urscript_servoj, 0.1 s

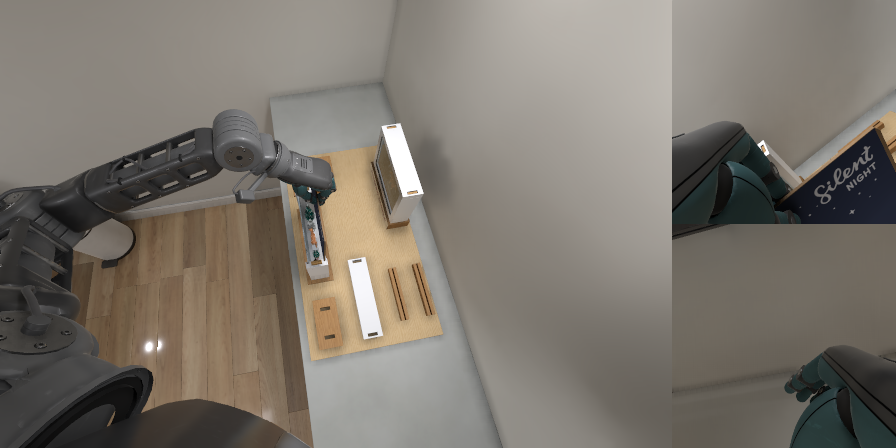R joints 100 3 0 118 0 -71 1, 303 -250 1199, 93 -5 36, -36 0 93, 96, tips 15 -12 123, 21 106 124, 4 106 125, -13 107 122. L joints 17 61 -26 126 73 -62 -13, 433 197 359, 2 -5 -100, -55 83 -5, 0, tips 16 -39 124, 20 -52 126, 5 -52 125, -12 -51 122. Torso joints 706. Base. Head 29 68. Camera 209 27 914, 32 18 -93, 48 -88 0
servoj([1.7526, 0.0505, -0.0034, 2.0623, -0.0053, -1.2311, 0.0105]) # right
rq_move(0) # right
set_thumb([0.015, -0.012, 0.123]) # right
set_index([0.021, 0.106, 0.124]) # right
set_middle([0.004, 0.106, 0.125]) # right
set_ring([-0.013, 0.107, 0.122]) # right
servoj([0.3005, 1.0644, -0.4588, 2.2009, 1.2702, -1.0829, -0.2323]) # left
rq_move(255) # left
set_thumb([0.016, -0.039, 0.124]) # left
set_index([0.020, -0.052, 0.126]) # left
set_middle([0.005, -0.052, 0.125]) # left
set_ring([-0.012, -0.051, 0.122]) # left
set_torso([0.706])
set_base([0.000, 0.000, 0.0000])
set_head([0.5042, 1.1947])

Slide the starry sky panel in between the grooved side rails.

servoj([0.2688, 1.0732, -0.4571, 2.1571, 1.2896, -1.0417, -0.3023]) # left
set_thumb([0.017, -0.055, 0.118]) # left
set_index([0.020, -0.041, 0.122]) # left
set_middle([0.005, -0.049, 0.124]) # left
set_ring([-0.012, -0.049, 0.121]) # left
set_base([0.000, 0.000, -0.0002])
